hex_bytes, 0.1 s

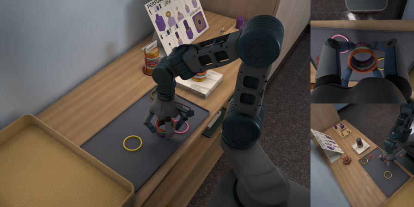R 21 774 675, 0 100 0, -99 0 -14, 65, tips 0 -42 157, 42 0 157, 0 42 157, -42 0 157. Base. Camera 843, -1 69 72, 100 2 0

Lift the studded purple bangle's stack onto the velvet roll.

76379073A800800800AF2800800800800800800800800800800800800800800800
